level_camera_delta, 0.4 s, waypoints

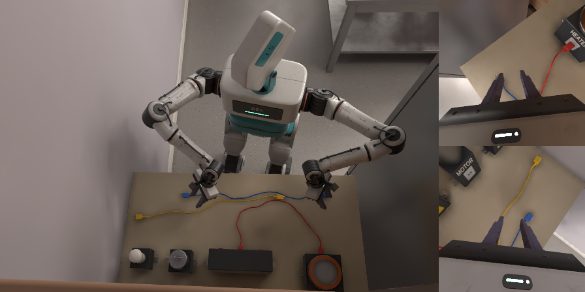R -189 1524 423, -37 91 -20, -46 1 89, 47. L 365 1523 408, 37 90 -23, -52 0 -85, 46. Base. Camera 1594, -5 91 40, 100 6 0

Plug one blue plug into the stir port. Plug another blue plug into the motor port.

R462509538500523500500 L508508542501472501500 B500500500
